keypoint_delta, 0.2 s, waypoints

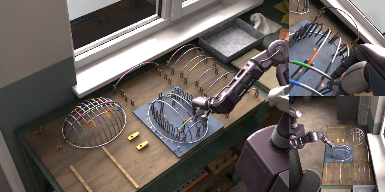R 245 1154 981, -6 100 7, -56 -9 82, 0, tips 12 31 105, 14 44 106, 5 37 56, -8 35 50, -18 34 45. Base. Camera 1269, 2 73 68, 100 -3 0

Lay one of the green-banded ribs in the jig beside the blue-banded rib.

R500505501t501507498i501493498m500500500r500500500l500500500 B500500500
